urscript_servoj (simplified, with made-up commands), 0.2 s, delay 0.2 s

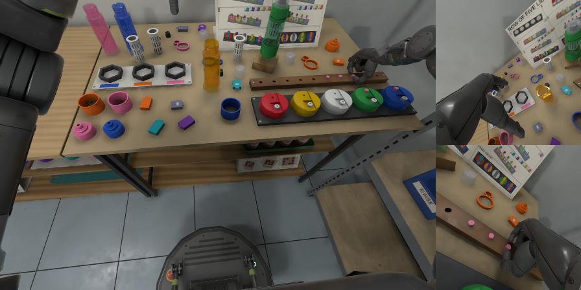R joints 83 64 -67 61 84 -51 -6, 634 -545 814, 6 0 -100, 100 0 6, 9, tips 18 30 106, 18 64 108, 6 43 74, -10 40 66, -21 39 59. L joints 104 6 -47 75 44 -111 46, 604 26 1078, 0 0 -100, -100 0 0, 96, tips 15 12 123, 21 -106 124, 4 -106 125, -13 -107 122, -28 -104 102. Torso joints 170. Base. Camera 159 -11 1232, 50 -7 -86, -10 -99 2
right: servoj([1.4440, 1.1224, -1.1767, 1.0616, 1.4660, -0.8950, -0.1112])
right: rq_move(230)
right: set_thumb([0.018, 0.030, 0.106])
right: set_index([0.018, 0.064, 0.108])
right: set_middle([0.006, 0.043, 0.074])
right: set_ring([-0.010, 0.040, 0.066])
right: set_little([-0.021, 0.039, 0.059])
left: servoj([1.8125, 0.1009, -0.8188, 1.3020, 0.7657, -1.9413, 0.8082])
left: rq_move(0)
left: set_thumb([0.015, 0.012, 0.123])
left: set_index([0.021, -0.106, 0.124])
left: set_middle([0.004, -0.106, 0.125])
left: set_ring([-0.013, -0.107, 0.122])
left: set_little([-0.028, -0.104, 0.102])
set_torso([0.170])
set_base([0.000, 0.000, 0.0000])

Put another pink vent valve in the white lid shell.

right: servoj([1.4410, 1.1197, -1.1774, 1.0567, 1.4670, -0.8927, -0.1142])
right: rq_move(247)
right: set_thumb([0.017, 0.034, 0.107])
right: set_index([0.018, 0.059, 0.108])
right: set_middle([0.006, 0.044, 0.074])
left: servoj([1.8130, 0.0994, -0.8198, 1.2983, 0.7651, -1.9395, 0.8071])
